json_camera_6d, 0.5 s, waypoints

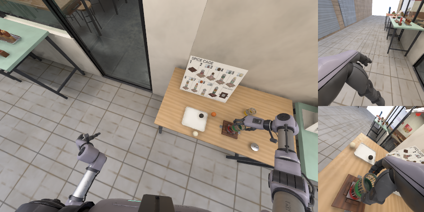R 574 144 771, 0 36 93, -87 -46 18, 63, tips 15 8 124, 24 86 126, 5 86 125, -11 40 66, -27 38 59. L -465 199 742, -1 -24 97, 98 -18 -3, 96, tips 15 12 123, 26 -105 124, 5 -106 125, -16 -106 122, -40 -102 103. Base. Camera 903, 0 -36 -93
{"right": {"position": [0.574, 0.144, 0.771], "rotation": [-0.495, 0.812, -0.310, -0.869, -0.462, 0.176], "gripper": 0.063, "thumb": [0.015, 0.008, 0.124], "index": [0.024, 0.086, 0.126], "middle": [0.005, 0.086, 0.125], "ring": [-0.011, 0.040, 0.066], "little": [-0.027, 0.038, 0.059]}, "left": {"position": [-0.465, 0.199, 0.742], "rotation": [-0.178, -0.955, -0.239, 0.984, -0.175, -0.034], "gripper": 0.096, "thumb": [0.015, 0.012, 0.123], "index": [0.026, -0.105, 0.124], "middle": [0.005, -0.106, 0.125], "ring": [-0.016, -0.106, 0.122], "little": [-0.040, -0.102, 0.103]}, "base": [0.000, 0.000, 0.000]}

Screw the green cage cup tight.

{"right": {"position": [0.574, 0.144, 0.771], "rotation": [-0.498, 0.808, -0.315, -0.867, -0.465, 0.178], "gripper": 0.053, "thumb": [0.015, 0.012, 0.124], "index": [0.024, 0.081, 0.126], "middle": [0.005, 0.080, 0.125], "ring": [-0.011, 0.040, 0.066], "little": [-0.027, 0.038, 0.058]}, "left": {"position": [-0.465, 0.199, 0.742], "rotation": [-0.178, -0.955, -0.239, 0.984, -0.175, -0.035], "gripper": 0.096, "thumb": [0.015, 0.012, 0.123], "index": [0.026, -0.105, 0.124], "middle": [0.005, -0.106, 0.125], "ring": [-0.016, -0.106, 0.122], "little": [-0.040, -0.102, 0.103]}, "base": [0.000, 0.000, 0.000]}
